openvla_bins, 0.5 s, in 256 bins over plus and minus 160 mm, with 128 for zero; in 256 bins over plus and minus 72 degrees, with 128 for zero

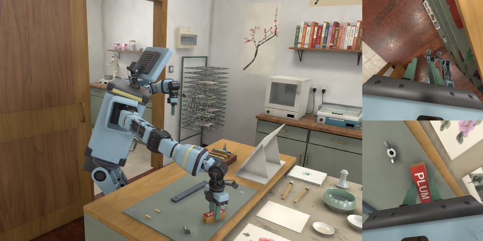R 145 409 1228, -5 96 26, 47 25 -85, 28. L -62 -56 2135, -4 96 26, 10 26 -96, 30. Base. Camera 742, 4 -96 -26

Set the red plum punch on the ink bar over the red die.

130 92 118 128 128 128 48 128 128 128 128 128 128 70 128 128 128
